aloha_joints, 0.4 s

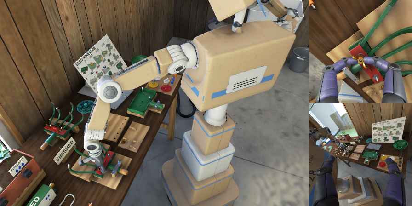R joints 66 59 -37 124 -57 29 -157, 339 -124 1351, 7 91 -40, 86 -26 -44, 126, tips 0 -74 146, 0 74 147. L joints 18 82 -127 61 21 20 -64, -18 692 878, 0 0 -100, 97 24 0, 10, tips 0 14 129, 0 -13 129. Torso joints 695. Base. Camera -689 665 1955, 66 -27 -71, -39 -92 -1
[0.311, 1.438, -2.223, 1.068, 0.364, 0.348, -1.114, 0.08, 0.000, 0.014, 0.129, 0.000, -0.013, 0.129, 1.152, 1.033, -0.642, 2.166, -0.994, 0.501, -2.740, 1.00, 0.000, -0.074, 0.146, 0.000, 0.074, 0.147, 0.695, 0.000, 0.000, 0.000]

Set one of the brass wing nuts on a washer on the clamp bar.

[0.372, 1.413, -2.344, 1.037, 0.426, 0.348, -1.953, 0.00, 0.000, -0.001, 0.120, 0.000, 0.011, 0.112, 1.153, 1.033, -0.642, 2.165, -0.995, 0.501, -2.739, 1.00, 0.000, -0.074, 0.146, 0.000, 0.074, 0.147, 0.695, 0.000, 0.000, 0.000]
